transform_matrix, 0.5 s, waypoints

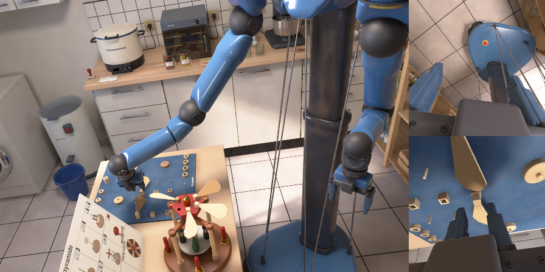R 501 -506 78, -34 -28 -90, 65 -76 -1, 30. L 220 235 175, 0 0 -100, 0 -100 0, 94. Base. Camera 1005 470 1008, -56 -60 -57, -65 75 -14
right matrix: 0.683 0.647 -0.339 0.501 0.584 -0.762 -0.278 -0.506 -0.438 -0.008 -0.899 0.078; gripper: 0.030
left matrix: 1.000 0.004 0.003 0.220 0.004 -1.000 -0.001 0.235 0.003 0.001 -1.000 0.175; gripper: 0.094
base: 0.000 0.000 0.000

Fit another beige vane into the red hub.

right matrix: 0.685 0.649 -0.331 0.489 0.583 -0.761 -0.285 -0.516 -0.437 0.002 -0.899 0.043
left matrix: 1.000 0.004 0.003 0.220 0.004 -1.000 -0.002 0.235 0.003 0.002 -1.000 0.175
